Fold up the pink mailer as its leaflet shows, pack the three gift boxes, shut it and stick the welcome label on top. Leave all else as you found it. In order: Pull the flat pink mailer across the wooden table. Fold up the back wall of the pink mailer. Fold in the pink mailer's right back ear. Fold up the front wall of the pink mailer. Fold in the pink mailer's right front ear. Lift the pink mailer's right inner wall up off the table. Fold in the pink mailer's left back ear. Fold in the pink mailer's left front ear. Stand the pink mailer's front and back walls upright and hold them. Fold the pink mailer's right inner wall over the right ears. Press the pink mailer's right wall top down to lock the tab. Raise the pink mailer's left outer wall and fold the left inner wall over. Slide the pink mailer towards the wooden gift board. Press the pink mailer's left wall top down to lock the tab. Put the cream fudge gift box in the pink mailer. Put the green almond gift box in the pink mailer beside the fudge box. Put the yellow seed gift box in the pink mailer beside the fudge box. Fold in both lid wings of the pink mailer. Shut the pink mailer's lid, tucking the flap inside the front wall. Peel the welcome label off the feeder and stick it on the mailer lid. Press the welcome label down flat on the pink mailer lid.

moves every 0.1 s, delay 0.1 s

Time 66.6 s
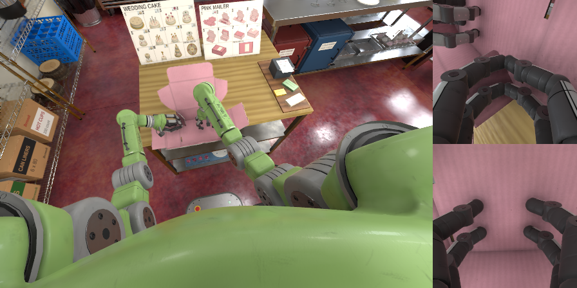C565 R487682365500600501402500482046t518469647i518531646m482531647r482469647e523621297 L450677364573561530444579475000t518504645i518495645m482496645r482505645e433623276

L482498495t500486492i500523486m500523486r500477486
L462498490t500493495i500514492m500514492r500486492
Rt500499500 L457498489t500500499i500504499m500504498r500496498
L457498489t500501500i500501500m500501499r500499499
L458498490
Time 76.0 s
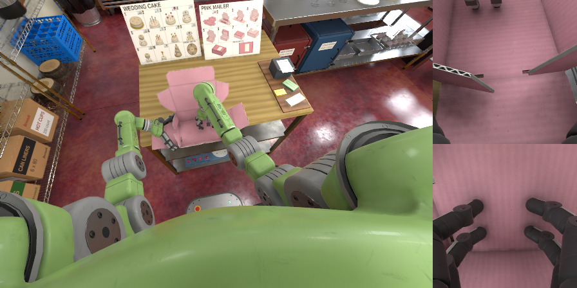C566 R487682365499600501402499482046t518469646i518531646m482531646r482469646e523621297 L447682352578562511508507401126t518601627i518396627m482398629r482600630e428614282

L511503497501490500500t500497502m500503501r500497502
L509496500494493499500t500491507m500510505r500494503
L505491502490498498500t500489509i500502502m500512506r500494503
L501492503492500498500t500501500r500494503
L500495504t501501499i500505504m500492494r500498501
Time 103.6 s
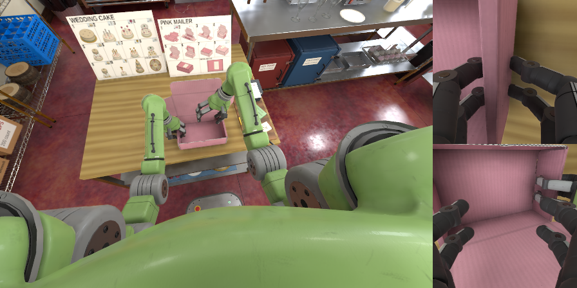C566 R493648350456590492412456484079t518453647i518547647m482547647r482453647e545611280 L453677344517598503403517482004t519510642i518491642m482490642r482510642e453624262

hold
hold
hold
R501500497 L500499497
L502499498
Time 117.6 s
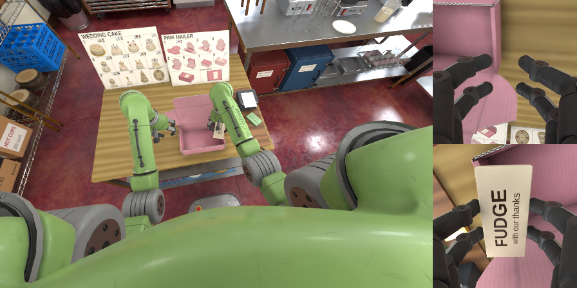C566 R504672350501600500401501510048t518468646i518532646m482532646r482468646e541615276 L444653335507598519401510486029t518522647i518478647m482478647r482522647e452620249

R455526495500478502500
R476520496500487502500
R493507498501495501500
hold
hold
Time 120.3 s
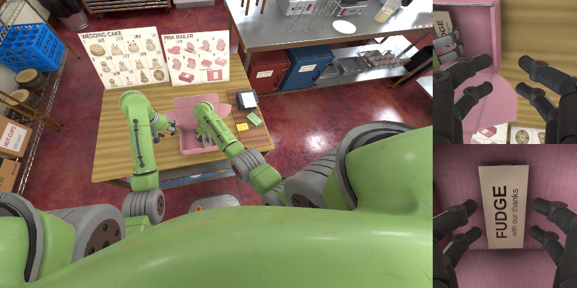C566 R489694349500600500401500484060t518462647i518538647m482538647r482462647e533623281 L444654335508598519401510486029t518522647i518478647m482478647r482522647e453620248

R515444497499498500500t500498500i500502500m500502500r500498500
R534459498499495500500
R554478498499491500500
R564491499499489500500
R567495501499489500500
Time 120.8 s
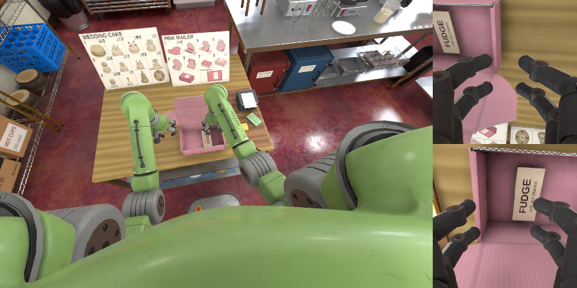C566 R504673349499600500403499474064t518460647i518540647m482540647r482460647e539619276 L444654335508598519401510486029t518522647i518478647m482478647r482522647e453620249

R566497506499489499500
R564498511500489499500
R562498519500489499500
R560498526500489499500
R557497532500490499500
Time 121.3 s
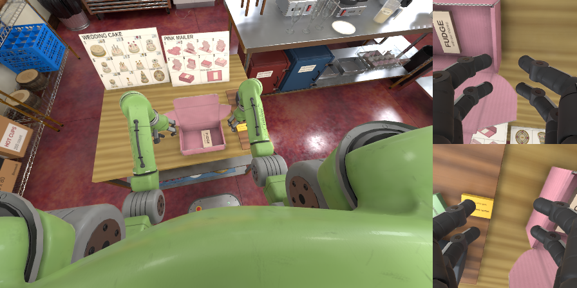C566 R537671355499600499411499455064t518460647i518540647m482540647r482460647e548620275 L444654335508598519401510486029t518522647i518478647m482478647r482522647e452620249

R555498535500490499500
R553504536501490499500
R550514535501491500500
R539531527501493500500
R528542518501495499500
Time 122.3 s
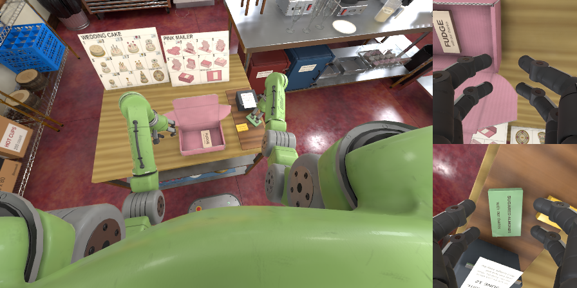C566 R568684376500600499422499438064t518460647i518540647m482540647r482460647e559619297 L443654334508598519401510486029t518522647i518478647m482478647r482522647e452620247

R496532502
R494539506t500499500m500501500r500499500
R494535509i500501500
R497522505
R500508500
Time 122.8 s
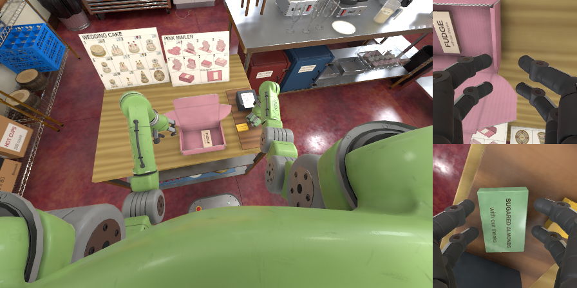C566 R566698380500600500422500438066t518459647i518540647m482541647r482459647e559620302 L444654335508598519401510486029t518522647i518478647m482478647r482522647e452620249

hold
R500499496t500503500i500497500m500497500r500503500
Rt500505500i500495500m500495500r500505500
Rt500505500i500495500m500495500r500505500
Rt500505500i500495500m500495500r500505500
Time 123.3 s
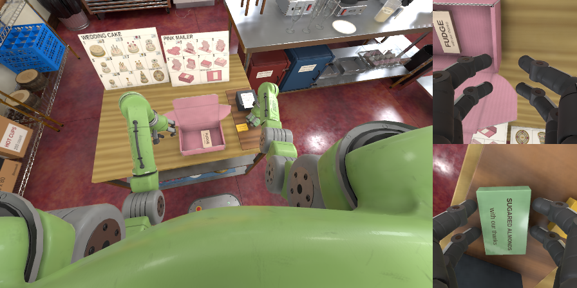C566 R565700380500600501422500438059t518463647i518538647m482538647r482462647e558620301 L444654334508598519401510486029t518522647i518478647m482478647r482522647e452620247

Rt500505500i500495500m500495500r500505500
Rt500505500i500495500m500495500r500505500
Rt500501500i500498500m500498500r500502500
Rt500504499i500492499m500493499r500506499
Rt500508498i500487497m500487497r500512497
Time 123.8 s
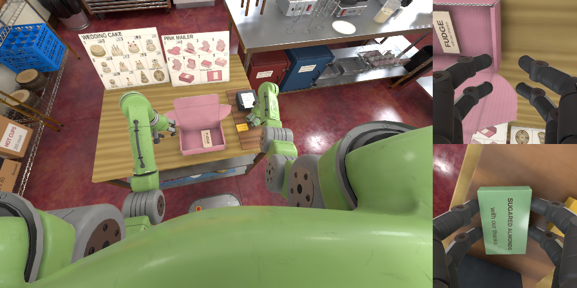C566 R565700381500600501422500438053t518466647i518535647m482535647r482466647e559620302 L444654335508598519401510486029t518522647i518478647m482478647r482522647e452620248

Rt500510498i500485497m500485497r500514497
hold
hold
R501500497
R502496496
R507475491e496499502
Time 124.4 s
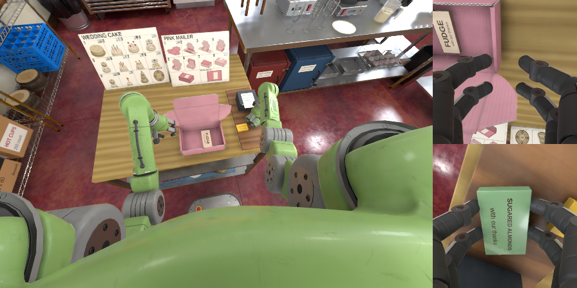C566 R565700380500600501422500438051t518467647i518534646m482533647r482466646e559620302 L444654335508598519401510486029t518522647i518478647m482478647r482522647e452620248

R511452487e497498495
R511439485
R504438485500499500500
R484454477499492500500
R464472469499485500500
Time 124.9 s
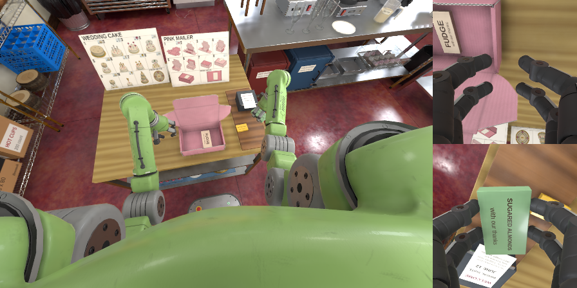C566 R566675374500600502423502436051t518467647i518534646m482533647r482466646e558621294 L444655334508598519401510486029t518522647i518478647m482478647r482522647e452620247

R454490463499481500500
R450499461499480500500
R448505462498480500500
R446506466499480501500
R443506473499480501500
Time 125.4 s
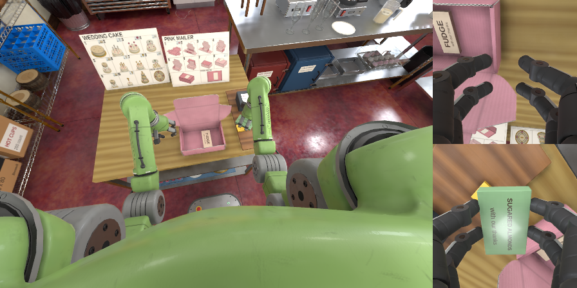C566 R541671356501600501450502414051t518467647i518534646m482533647r482466646e551625278 L444655335508598519401510486029t518522647i518478647m482478647r482522647e453620248

R441506477499480501500
R439505482499481501500
R437504485499482501500
R436503489500482501500
R437503492500483501500
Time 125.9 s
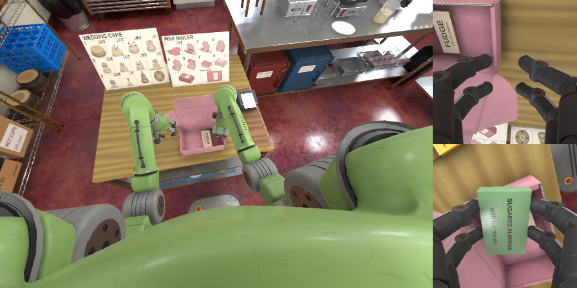C566 R511673347501600501479501402051t518467647i518534646m482533647r482466646e542626273 L444655335507598519401510486029t518522647i518478647m482478647r482522647e452620248

R437505493500483501500
R437508494500484501500
R441517495500485501500
R450524495500487501500
R471517496500492501500
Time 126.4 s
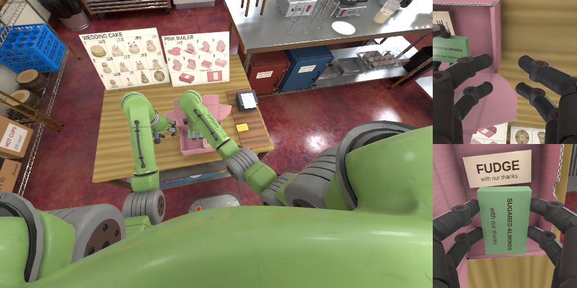C566 R475679345501600500511500401051t518467647i518534646m482533647r482466646e528623281 L444655335507598519401510486029t518522647i518478647m482478647r482522647e453620248

R491506497
hold
hold
R505517499500500502500
R506536500
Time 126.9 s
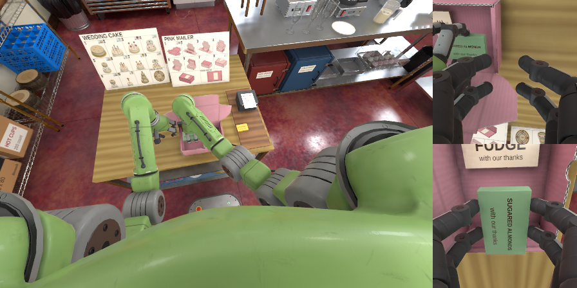C566 R470682345500600501516501401051t518467647i518534646m482533647r482466646e524623283 L445655335507598519401510486029t518522647i518478647m482478647r482522647e453620248

R505545500500500501500
R503542499
R503529498e485499516
R503516497t500507498i500490498m500490498r500510498
R503506497t500502500i500496500m500497500r500503500
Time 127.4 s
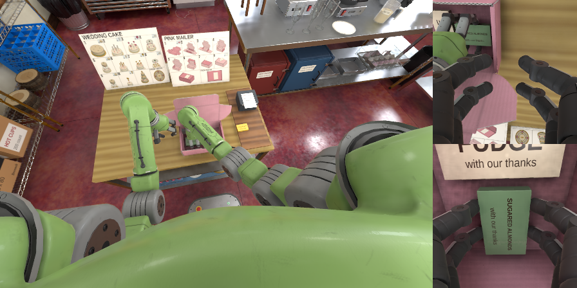C566 R471701345499600500516500401051t518467647i518534646m482533647r482466646e525626283 L445654335508598519401510486029t518522647i518478647m482478647r482522647e453620248

Rt500499500i500501500m500501500r500499500
Rt500499500i500501500m500501500r500499500
Rt500498500i500502500m500502500r500499500
Rt500498500i500502500m500502500r500498500
Rt500496500i500504500m500504500r500496500
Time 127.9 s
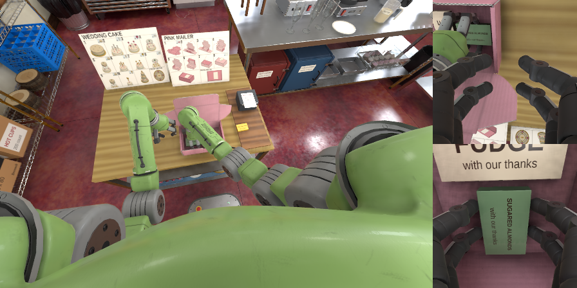C566 R471702346499600500516501401056t518464647i518536647m482535647r482464647e524627283 L444654335508598519401510486029t518522647i518478647m482478647r482522647e453620249

Rt500497500r500497500
hold
hold
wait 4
R502500499
hold
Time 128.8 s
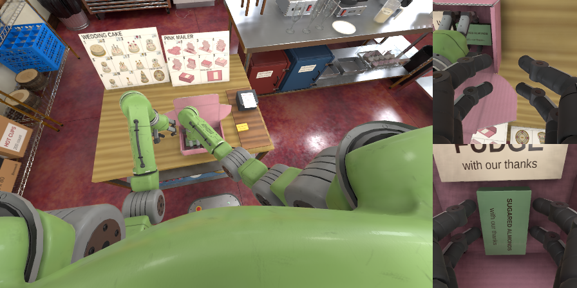C566 R471702346499600500516501401062t518461647i518539647m482539647r482461647e525627283 L444654335508598519401510486029t518522647i518478647m482478647r482522647e453620248

hold
hold
R502472497
R504445497t500497500i500503500m500503500r500497500
R511438498500503500500t500492500i500508500m500508500r500491500
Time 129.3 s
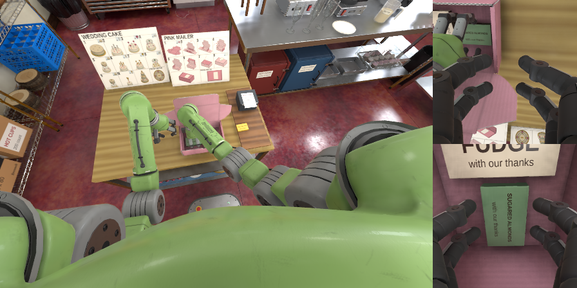C566 R471694346499600501516501401063t518461647i518539647m482539647r482461647e525626282 L445654335508598519401510486029t518522647i518478647m482478647r482522647e453620248

R522446499499507500500t500492500i500508500m500509500
R541462501499514500500i500506500m500506500
R558480502499521500500
R567493502499524500500
R570497502499525499500
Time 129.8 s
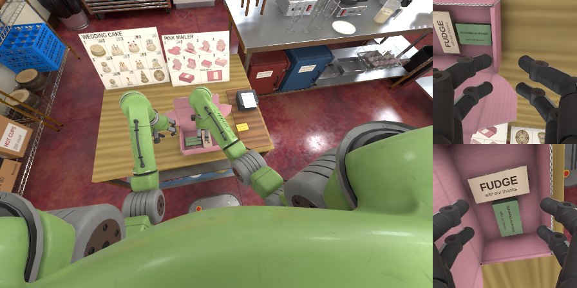C566 R490673347498600501492501400079t518452647i518548647m482547647r482453647e533623278 L445654335508598519401510486029t518522647i518478647m482478647r482522647e453620249

R570499504499526499500
R569499507499529500500
R566499511499532500500
R561498515499533499500
R552498520499534499500
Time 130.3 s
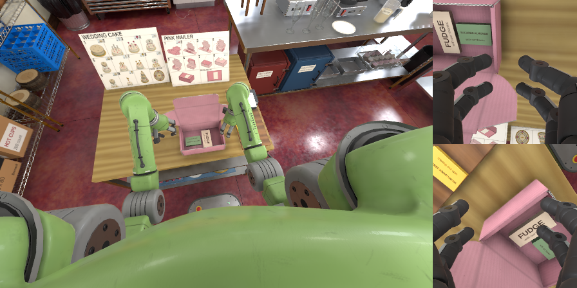C566 R521671350498600500448499414080t518452647i518548647m482548647r482453647e546623273 L444654335508598519401510486029t518522647i518478647m482478647r482522647e452620249

R542498525500535499500
R533501528500536499500
R525509528500534500500
R519530524500527500500
R514546517501520500500
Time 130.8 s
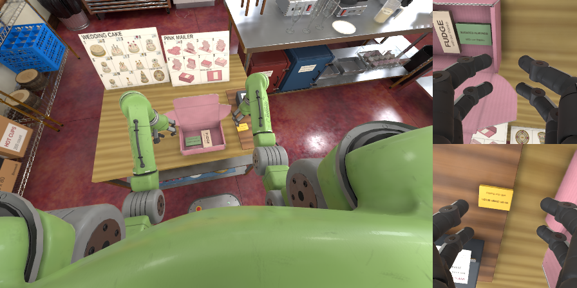C566 R542673365498600500406498466080t518452647i518548647m482548647r482453647e550619283 L444654335508598519401510486029t518522647i518478647m482478647r482522647e452620249

R508535508501511499500
R503513501
hold
hold
hold
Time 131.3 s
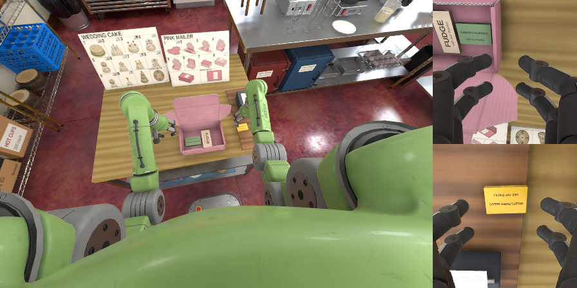C566 R544684368499600500402499480080t518452647i518548647m482548647r482453647e550622287 L444654335508598519401510486029t518522647i518478647m482478647r482522647e452620248

hold
R501516499
R500532499
R501539498
R501534498
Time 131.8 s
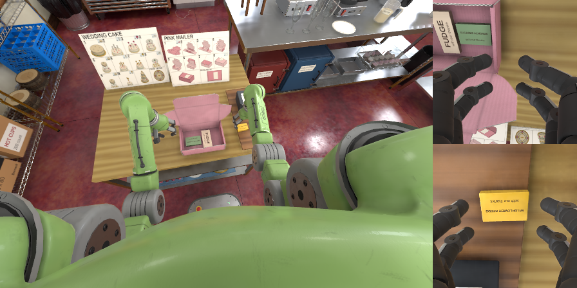C566 R544693368499600500402499479080t518452647i518548647m482548647r482453647e551623288 L444654335508598519401510486029t518522647i518478647m482478647r482522647e452620249

R501521497
R501508497
hold
Rt500503500i500498500m500498500r500503500
Rt500506500i500495500m500495500r500505500
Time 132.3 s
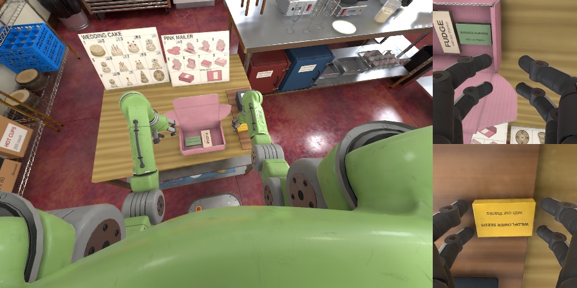C566 R544700368499600500402499479080t518452647i518548647m482548647r482453647e550625288 L444654335508598519401510486029t518522647i518478647m482478647r482522647e452620248

Rt500505500
Rt500504500i500495500m500495500r500505500
Rt500504500i500495500m500495500r500505500
Rt500504500i500495500m500495500r500505500
Rt500501500i500498500m500498500r500502500
Rt500504499i500492499m500493499r500507499
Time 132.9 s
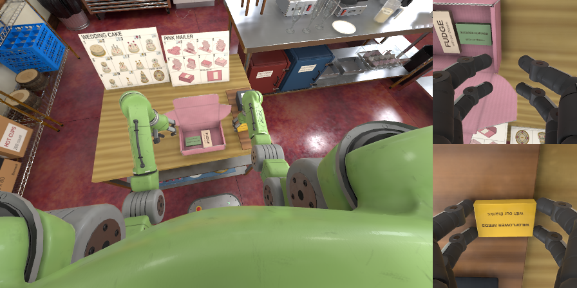C566 R544700368499600500402499479067t518459647i518542647m482541647r482459647e550625288 L444654335508598519401510486029t518522647i518478647m482478647r482522647e452620248

Rt500508499i500487499m500487499r500513499
Rt500510499i500485498m500485498r500515498
Rm500486498
Ri500487498
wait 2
R502475498
R502450498e494488510
R501439498
R500443496499498500500
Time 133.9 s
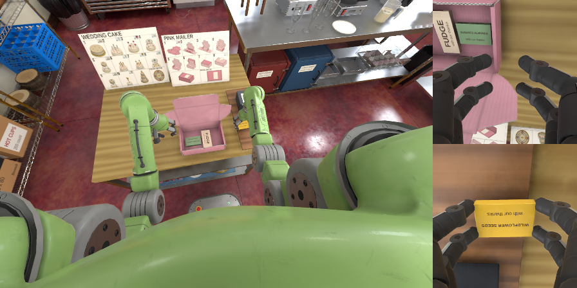C566 R544690368499600501402500479064t518460647i518540646m482540646r482460647e550624286 L444654335508598519401510486029t518522647i518478647m482478647r482522647e452620248

R495454487499489500500
R488470477499478500500
R485487472499472500500
R483498472499469500500
R482504474499469500500
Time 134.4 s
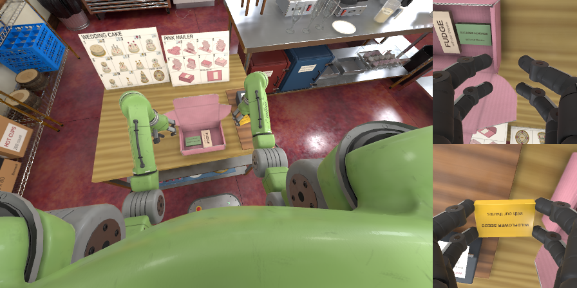C566 R539669360500600501411500454064t518460647i518540646m482540646r482460647e549620281 L444654335508598519401510486029t518522647i518478647m482478647r482522647e452620248

R479506476499469500500
R476506481500470501500
R474505486500470501500
R471505491500470500500
R469504495500470500500
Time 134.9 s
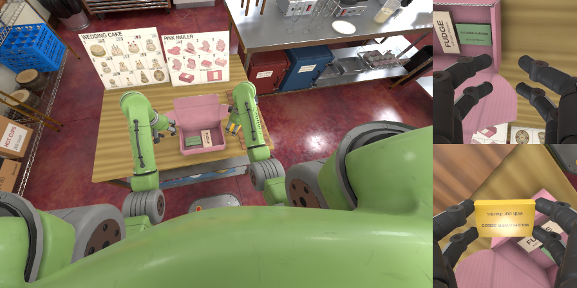C566 R526671350500600501450500413064t518460647i518540646m482540646r482460647e547624273 L444654335508598519401510486029t518522647i518478647m482478647r482522647e452620249

R466505499500470500500
R465508501500470501500
R467519502500473501500
R471527502500477501500
R484519500500486501500
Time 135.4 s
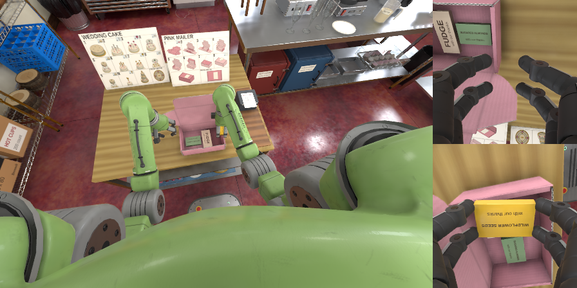C566 R507676350500600500503500400064t518460647i518540646m482540646r482460647e541626277 L444654335508598519401510486029t518522647i518478647m482478647r482522647e453620249

R496507499
hold
R503501498501500500500
hold
R502501498
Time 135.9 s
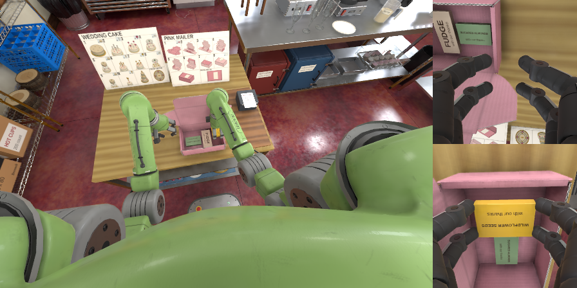C566 R503681351500600500516500401064t518460647i518540646m482540646r482460647e539627278 L444654335508598519401510486029t518522647i518478647m482478647r482522647e453620248

R501503499
R501519499
R501536498
R501544498
R501542498
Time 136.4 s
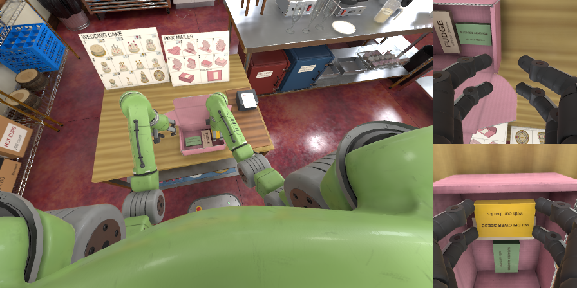C566 R503688351500600500516500401064t518460647i518540646m482540646r482460647e539629278 L444654335508598519401510486029t518522647i518478647m482478647r482522647e453620249

R502530498
R502516499t500507499i500490499m500490499r500511499
R502507498t500502500i500497500m500497500r500504500
Rt500499500i500501500m500501500r500499500
Rt500499500i500501500m500501500r500499500
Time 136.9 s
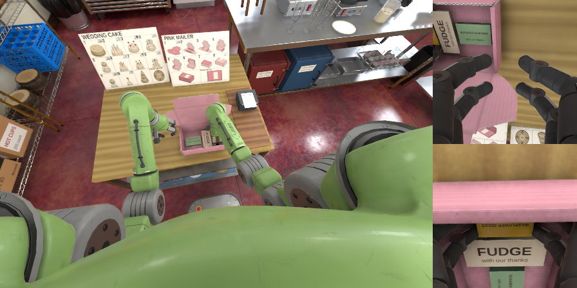C566 R502702351500600500516500401065t518460647i518540646m482540647r482460647e539631278 L444654335508598519401510486029t518522647i518478647m482478647r482522647e453620248

Rt500498500i500501500m500501500r500498500
Rt500498500i500502500m500502500r500498500
Rt500496500i500504500m500504500r500496500
Ri500503500m500503500r500497500
Rt500498500
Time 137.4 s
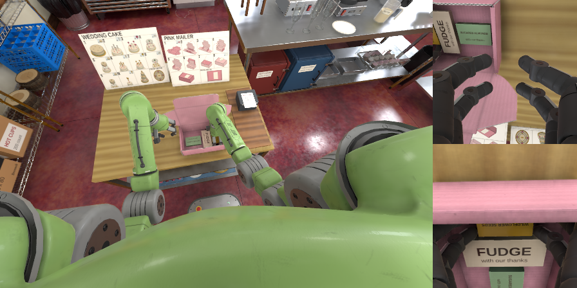C566 R502702351500600501516501401072t518456647i518544647m482544647r482456647e539632278 L444654335508598519401510486029t518522647i518478647m482478647r482522647e453620249

hold
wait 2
R502476498 L503495501501514506500
R503452496t500503500i500497500m500497500r500503500 L504490503503528511500
R504441494t500508500i500492500m500492500r500508500 L504488504503534513500
R506443492501500501500t500512500i500488500m500488500r500512500e492486511 L504488505503534513500
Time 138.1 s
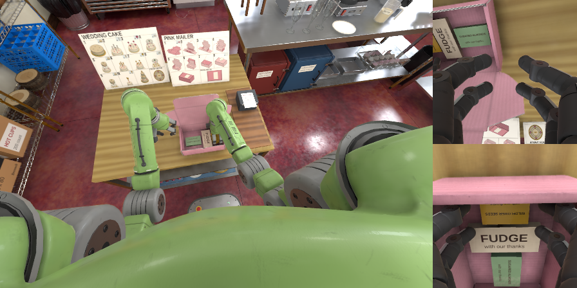C566 R503691350500600501516501401074t518455647i518545647m482545647r482455647e540630276 L445652336504598520400503507029t518522647i518478647m482478647r482522647e453620250

R511443495504500501500t500512500i500488500m500488500r500512500e495488508 L504487506503534513500
R518445499508501501500t500512500i500488500m500488500r500512500 L504488506503533513500
R523446503512502502500t500511500i500488500m500488500r500512500 L503488507503534513500
R526448506514502502500t500504499i500495499m500495499r500505499 L503488508503534513500
R527450511514502502500t500501500i500499500m500499500r500502500 L503488510503534513500
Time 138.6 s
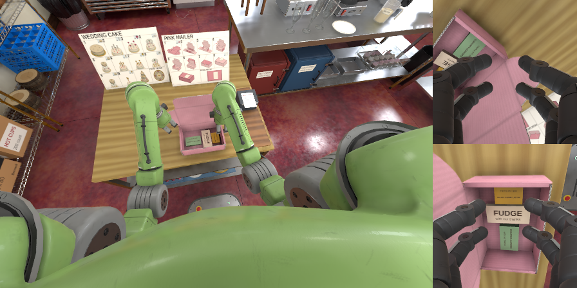C566 R507664349498599511515511402042t518472647i518529647m482529647r482470647e543625271 L445646340496597525421481558029t518522647i518478647m482478647r482522647e454622254

R525454519514502502500t500501500i500499500m500499500r500501500 L502489514502533512500
R517468532511501502500t500505499i500494499m500494499r500507499 L500492524502529511500
R508486542507500501500t500502500i500498500m500498500r500502500 L498499534502523509500
R501514539503500500500t500501500i500498500m500498500r500502500 L497520534501513505500
R498535528t500504499i500494498m500493498r500506498 L497537527501505502500
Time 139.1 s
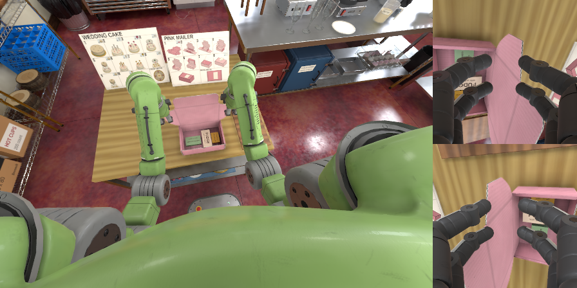C566 R518641365495594534512535407029t518478646i518522646m482522646r482478646e544623277 L444640353492594534475465590029t518522647i518478647m482478647r482522647e454623264

R499530512t500501500i500498500m500498500r500502500 L498530513
Rt500499501i500501501m500502501r500498501
L502500495
R501500495
R501502497t500503500i500498500m500497500r500503500 L502502497t500497500i500503500m500503500r500497500
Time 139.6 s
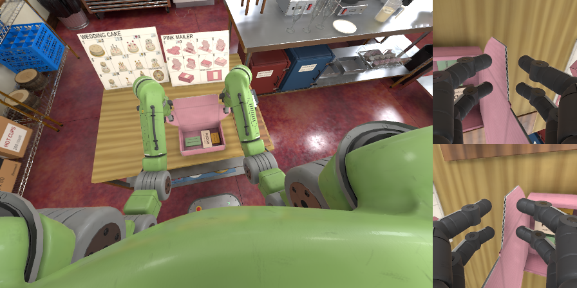C566 R517651371495594535512535407028t518478647i518521646m482522646r482478647e543625278 L442651359492593535480464591029t518522647i518478647m482478647r482522647e453627264

R500509499501500500500t500506500i500495500m500495500r500505500 L501508499t500495500i500505500m500505500r500495500
R500515500m500495500r500505500 L501514499501500500500t500495500i500506500m500505500r500495500
R500518499501501501500t500505500i500495500m500495500r500505500 L501517499t500495500i500506500m500505500r500495500
R500517498502501501500t500503499i500496499m500495499r500505499 L501516498501500500500t500497499i500505498m500505498r500495498
R501510497t500508497i500488496m500488496r500512496 L502509498t500493497i500511496m500511496r500489496
